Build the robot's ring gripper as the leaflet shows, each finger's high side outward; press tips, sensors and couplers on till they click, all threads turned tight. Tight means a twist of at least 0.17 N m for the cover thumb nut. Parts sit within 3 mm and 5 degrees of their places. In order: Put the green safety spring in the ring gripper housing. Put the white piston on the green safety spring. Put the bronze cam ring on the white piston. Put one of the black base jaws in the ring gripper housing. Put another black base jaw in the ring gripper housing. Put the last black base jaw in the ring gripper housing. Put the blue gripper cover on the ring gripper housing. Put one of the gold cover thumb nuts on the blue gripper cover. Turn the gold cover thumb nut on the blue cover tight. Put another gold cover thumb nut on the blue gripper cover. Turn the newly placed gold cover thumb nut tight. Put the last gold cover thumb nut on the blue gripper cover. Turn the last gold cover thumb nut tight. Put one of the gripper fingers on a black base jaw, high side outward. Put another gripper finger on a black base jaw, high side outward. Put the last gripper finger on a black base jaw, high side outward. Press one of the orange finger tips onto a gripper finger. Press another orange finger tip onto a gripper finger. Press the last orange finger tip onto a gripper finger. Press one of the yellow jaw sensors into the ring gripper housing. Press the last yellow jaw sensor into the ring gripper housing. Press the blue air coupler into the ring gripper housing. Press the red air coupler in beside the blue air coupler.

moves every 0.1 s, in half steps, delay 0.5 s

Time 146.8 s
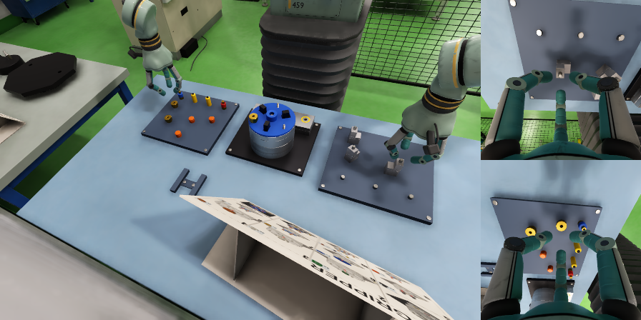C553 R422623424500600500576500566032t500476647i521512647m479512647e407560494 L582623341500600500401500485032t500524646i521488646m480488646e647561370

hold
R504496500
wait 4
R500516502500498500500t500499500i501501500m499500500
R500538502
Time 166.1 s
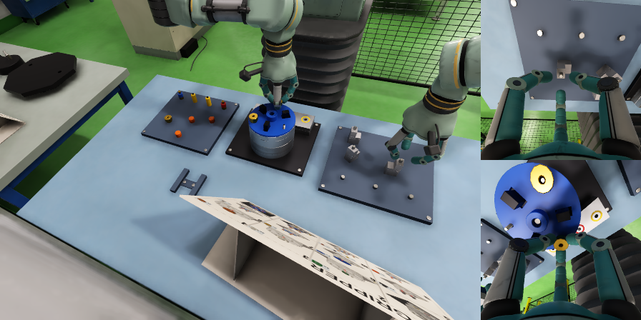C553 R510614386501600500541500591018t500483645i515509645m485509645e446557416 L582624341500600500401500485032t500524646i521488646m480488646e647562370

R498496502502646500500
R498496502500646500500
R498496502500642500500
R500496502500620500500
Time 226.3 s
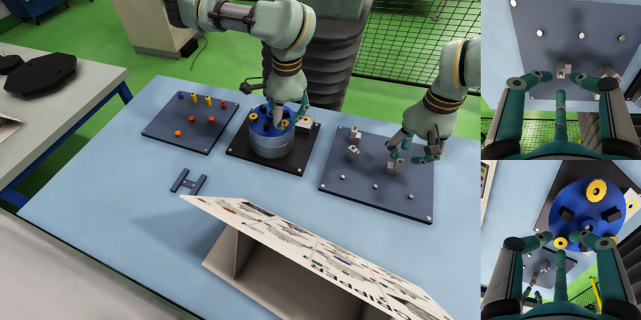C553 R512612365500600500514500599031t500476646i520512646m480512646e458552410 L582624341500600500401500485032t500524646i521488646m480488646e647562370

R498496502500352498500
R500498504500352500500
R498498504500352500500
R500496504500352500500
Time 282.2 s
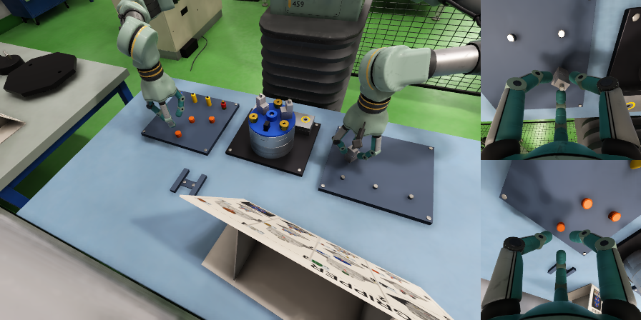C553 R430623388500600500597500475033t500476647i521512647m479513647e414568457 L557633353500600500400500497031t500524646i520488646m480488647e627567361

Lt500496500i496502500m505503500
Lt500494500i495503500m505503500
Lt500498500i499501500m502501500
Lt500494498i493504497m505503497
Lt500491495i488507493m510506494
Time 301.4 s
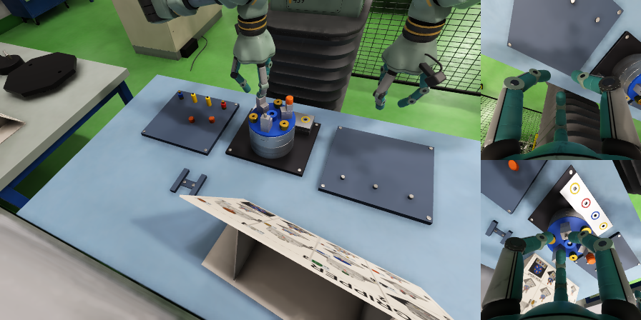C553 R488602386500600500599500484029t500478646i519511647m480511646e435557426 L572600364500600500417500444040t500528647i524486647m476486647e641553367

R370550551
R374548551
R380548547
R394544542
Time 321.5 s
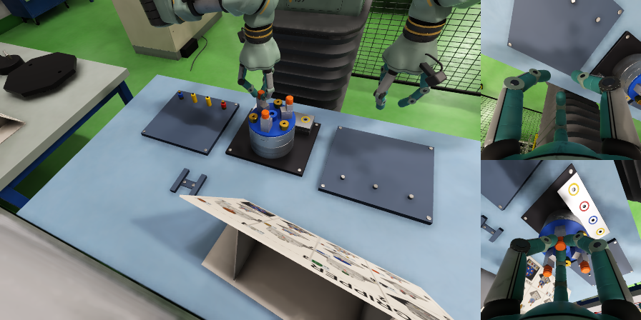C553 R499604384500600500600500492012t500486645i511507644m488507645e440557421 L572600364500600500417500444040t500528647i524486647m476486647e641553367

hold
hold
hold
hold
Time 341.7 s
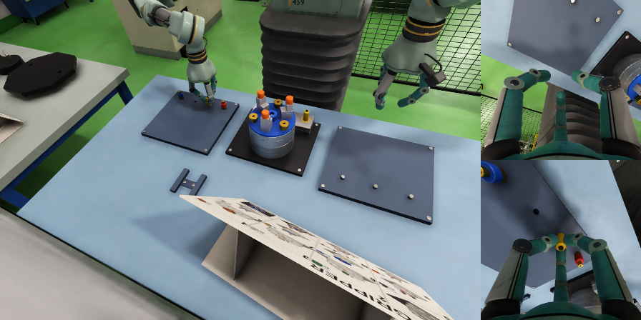C553 R453636423500600500600500492011t500487646i511506645m488508645e409574479 L572600364500600500417500444040t500528647i524486647m476486647e641553367

R528434489i491495495
R561434476t500508496m510493494
R595442460m510493495
R620456449i492495496m509493495
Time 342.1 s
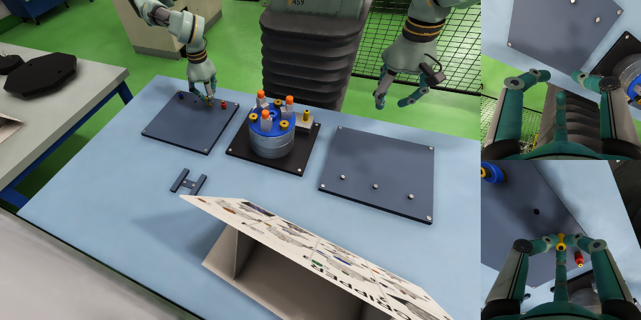C553 R453635423500600500600500492011t500487646i511506645m488508645e409573479 L572600364500600500417500444040t500528647i524486647m476486647e641553367

R634468445
R638476443500502500500t500507497
R638480443i492496496m509494495
R634486445
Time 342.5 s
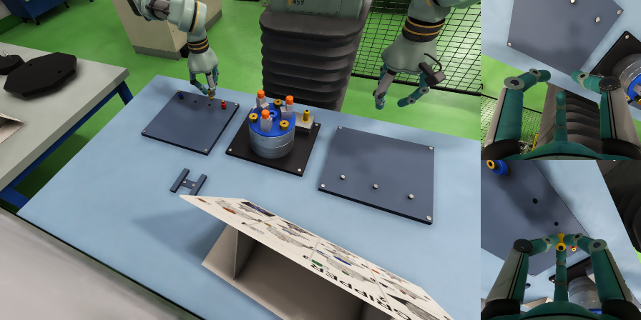C553 R462624419500600500600500492011t500487646i511507645m488508646e411570470 L572600364500600500417500444040t500528647i524486647m476486647e641553367

R622494451i493496497m508494496
R593512464t500506497
R557526480
R528524493i494497497m507495496
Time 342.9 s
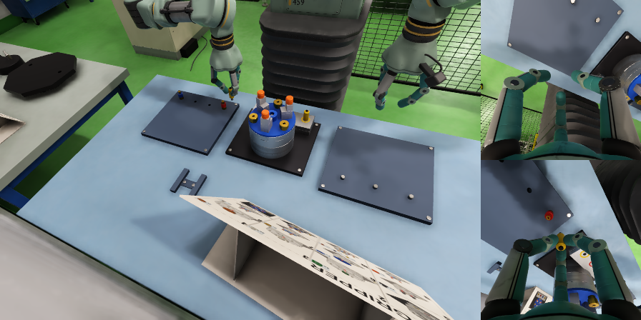C553 R483621410500600500600500491011t500487646i511507645m488508646e420571446 L572600364500600500417500444040t500528647i524486647m476486647e641553367

R510516500i495497497
Rt500505497m506495496
Rt500505498m506495497
R500498502
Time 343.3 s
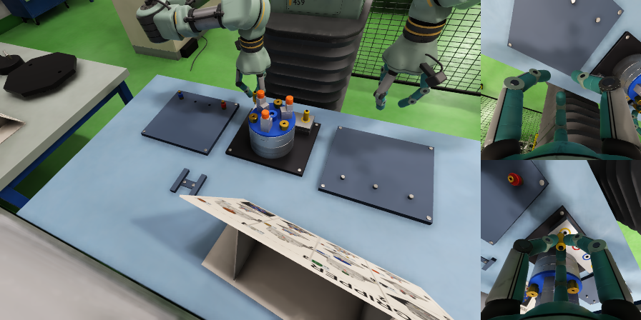C553 R497622404499600500600501491011t500487646i511507646m488507646e433573430 L572600363500600500417500444040t500528647i524486647m476486647e641553367

Rt500507497i493496497m508494496
hold
Ri494497497m508495496
Rt500506497i495497497m507495496
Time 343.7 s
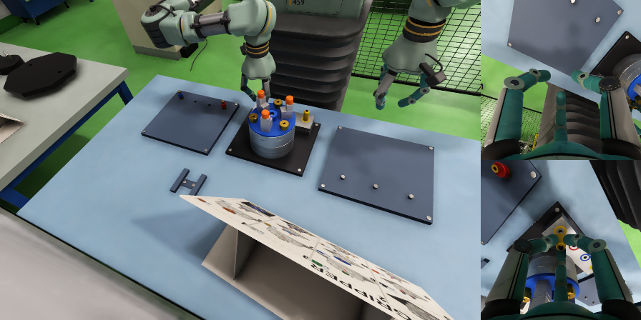C553 R498624404500600500600500491012t500486646i511506645m487507646e434575429 L572600364500600500417500444040t500528647i524486647m476486647e641553367

R496498504m506496496
Rt500505498i496498498m506496497
hold
Rt500506497i494497497m507495496
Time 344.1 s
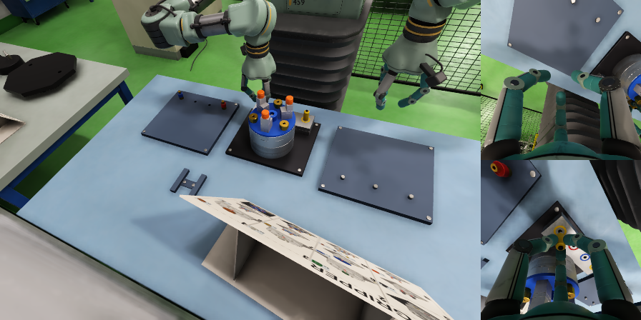C553 R498624404500600500600500491011t500487646i511506646m487507646e434575429 L572600364500600500417500444040t500528647i524486647m476486647e641553367

hold
hold
R500500502t500510495i489494494m512492493
R500504504500498500500t500516491i482490488m519488487
R500508504500488500500i481489487m520487486
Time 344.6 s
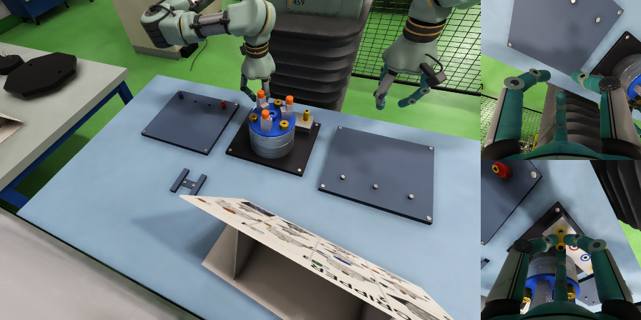C553 R498624404500600500600500491012t500486646i512507646m487508646e433575430 L572600364500600500417500444040t500528647i524486647m476486647e641553367

R500508504500478500500t500516491
R498508504500466498500i482489488
R498508502500458498500
R498510502500454500500
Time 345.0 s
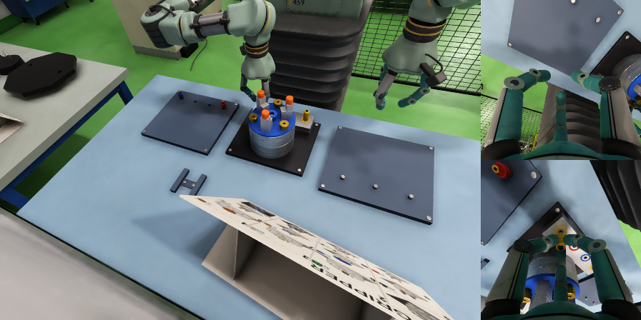C553 R498625404500600500600500491010t500487646i511506645m488507645e433575430 L572600364500600500417500444040t500528647i524486647m476486647e641553367

R498512502498456500500
R500516502498466500500
R500520504
R500522504
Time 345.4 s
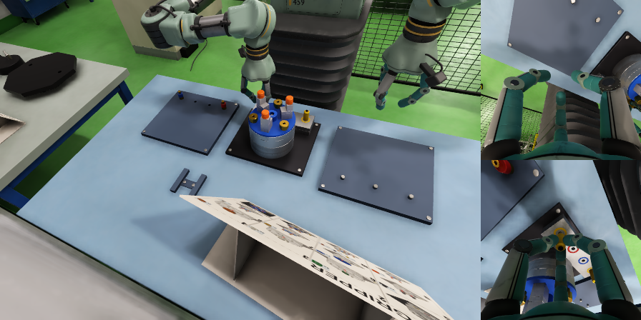C553 R498626404500600500600500503010t500487646i511506645m488507645e433575430 L572600364500600500417500444040t500528647i524486647m476486647e641553367

R500522504
R500522504t500518490i480488486m522486485
Rt500521488i476486483m525485482
R500510504t500523486i474485480m528484479
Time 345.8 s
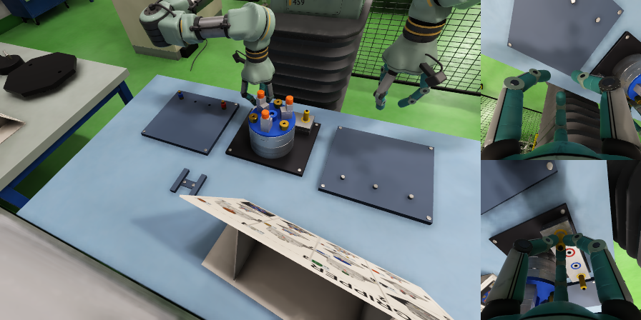C553 R498629404500600500597500526010t500487646i511506645m488507645e433574430 L572600364500600500417500444040t500528647i524486647m476486647e641553367

R500502504
R500496504
R500492504
R500490504
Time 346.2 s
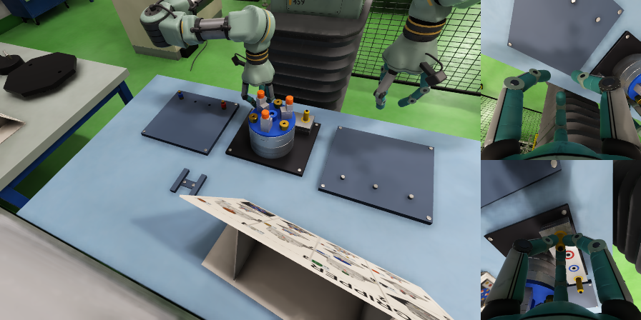C553 R498630404500600499596500527009t500488645i510506644m488507645e433575430 L572600364500600500417500444040t500528647i524486647m476486647e641553367

R500488504
Rt500520488i477486483m525485482
Rt500523486i474485479m528484478
hold
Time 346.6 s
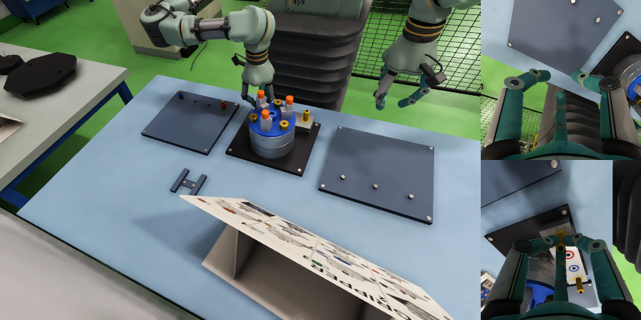C553 R498629404500600500596500527009t500488645i510506644m488507645e433574430 L572600363500600500417500444040t500528647i524486647m476486647e641553367

hold
Rt500512494i486492491m515491491
Rt500499500i500499500m500499500
Rt500499500i501501500m499501500
Rt500498499i502501499m498501499
Rt500497499i503502499m498502499
Rt500495500i505503501m496502500
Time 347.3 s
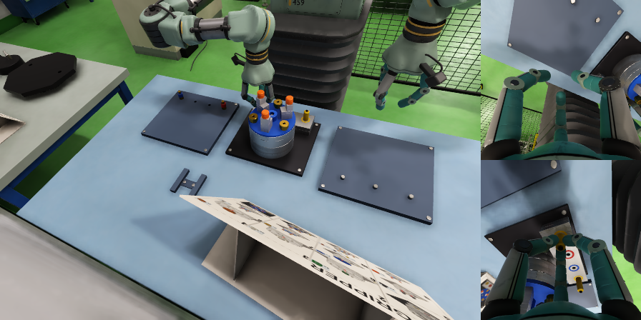C553 R498629404500600500596500527010t500487646i510506645m488507646e433574430 L572600363500600500417500444040t500528647i524486647m476486647e641553367

Rt500495501i505503502m496502501
Ri504502502
R500490502i503502501
R500472502t500499500
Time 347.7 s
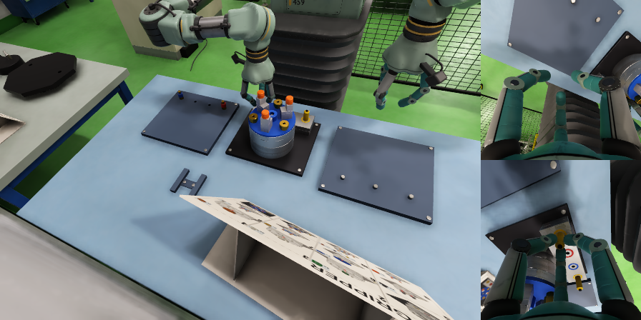C553 R498628404500600499596500527017t500483645i513508644m485509645e433574430 L572600364500600500417500444040t500528647i524486647m476486647e641553367

R488456506500502500500
R467448517500506500500
R435456530500512500500
R404470546500516500500
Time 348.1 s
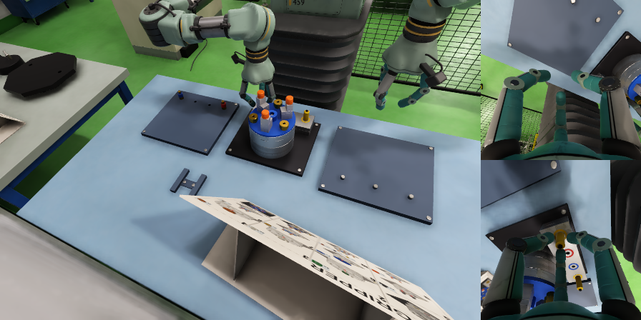C553 R498628404500600500596500527026t500479646i518510646m482510646e433574430 L572600364500600500417500444040t500528647i524486647m476486647e641553367

R380484555500520500500
R368494561502522500500
R364498563500524500500
R364502563500524500500
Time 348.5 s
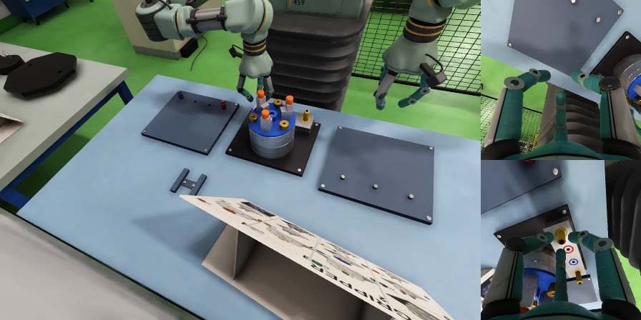C553 R494621406500600500597500525027t500478646i519511647m482510646e429569433 L572600363500600500417500444040t500528647i524486647m476486647e641553367

R364502563500524500500
R364502563502524502500
R364502563500524502500
R364502563500524502500
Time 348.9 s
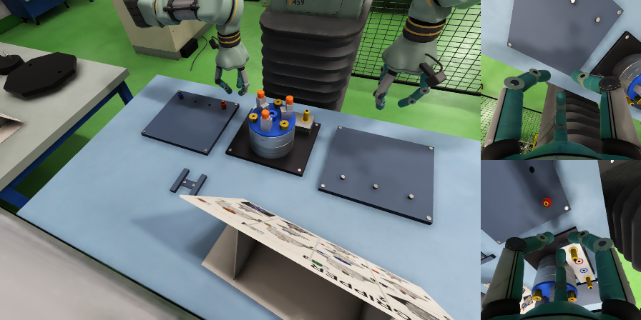C553 R472620415501600500599499512027t500478646i519511647m482510646e416567453 L572600364500600500417500444040t500528647i524486647m476486647e641553367

R366502563500524500500
R372504561500522500500
R386508554500520500500
R408512544500516502500
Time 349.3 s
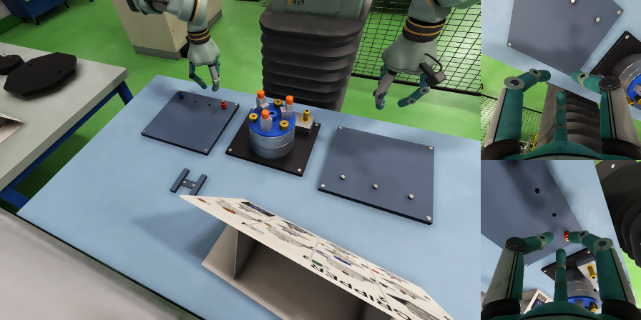C553 R451621424501600500600499499027t500478646i519511647m482510646e409565477 L572600364500600500417500444040t500528647i524486647m476486647e641553367

R437512530500512502500
R465508517
hold
hold
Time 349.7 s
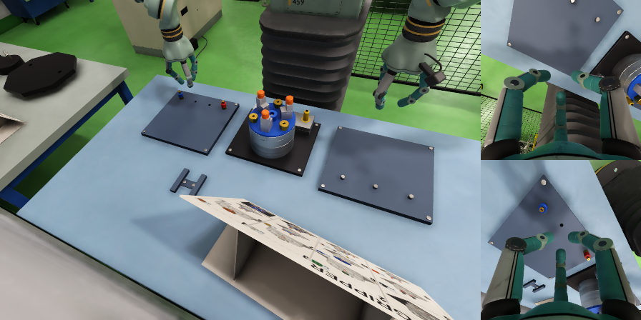C553 R434622432501600500599499489027t500478646i519511647m482510646e408564498 L572600364500600500417500444040t500528647i524486647m476486647e641553367

hold
hold
hold
hold
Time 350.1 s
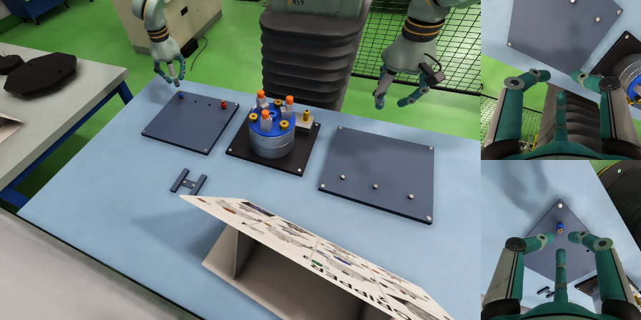C553 R425623436501600500599499484027t500478646i519511647m482510646e408563504 L572600364500600500417500444040t500528647i524486647m476486647e641553367

R504496500
hold
hold
R504498500
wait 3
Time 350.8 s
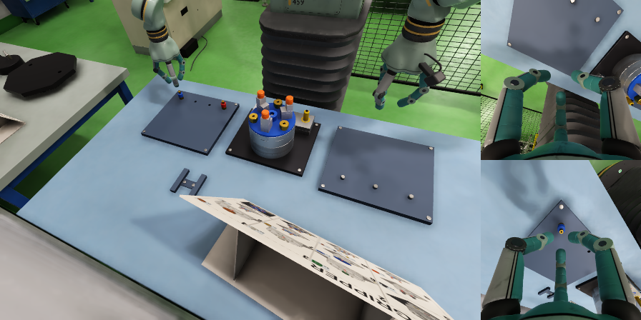C553 R425623436500600500599500484027t500478646i519511647m482510646e408563504 L572600364500600500417500444040t500528647i524486647m476486647e641553367

R502516502e500516494
R502536502
R502558502
R502566502
R502564502
R502554502
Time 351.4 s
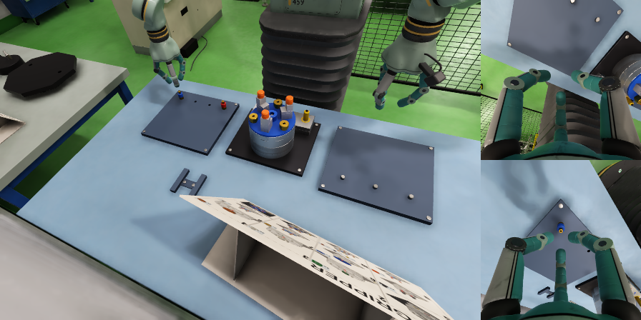C553 R426623435500600500599500484027t500478646i519511647m482510646e408563504 L572600364500600500417500444040t500528647i524486647m476486647e641553367

R502534502
R502516500500500500500
hold
hold
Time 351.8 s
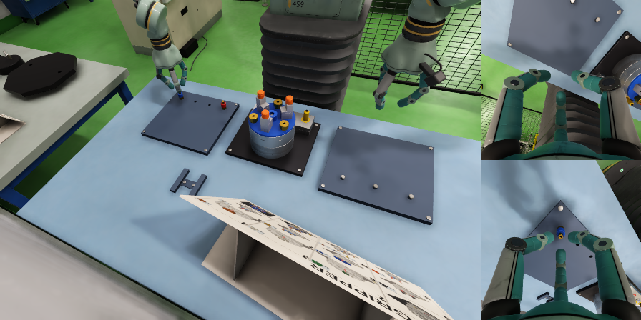C553 R426633435500600500599500483027t500478646i519511647m482510646e408567504 L572600364500600500417500444040t500528647i524486647m476486647e641554367

hold
Rt500504500i496498500m503499500
Rm504498500
Rt500504500i496497500
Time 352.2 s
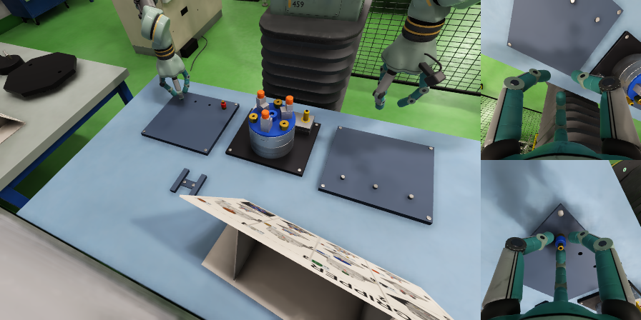C553 R426638435500600500599500483027t500478646i519511647m482510646e408569503 L572600364500600500417500444040t500528647i524486647m476486647e641554367

Rt500504500i496498500m504498500
Rt500502499i496498498m503498499
Rt500508496i489494494m510494495
Rt500512494i485491491m514492491
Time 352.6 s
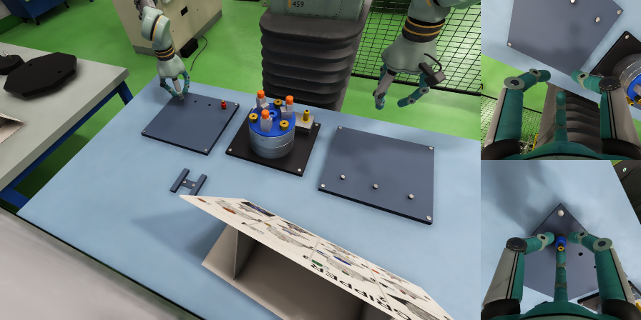C553 R426638435500600500599500483020t500482646i516509647m484509646e408569503 L572600364500600500417500444040t500528647i524486647m476486647e641554367

Rt500511495m513493492
Ri488492493
Rm512493493
R502494502
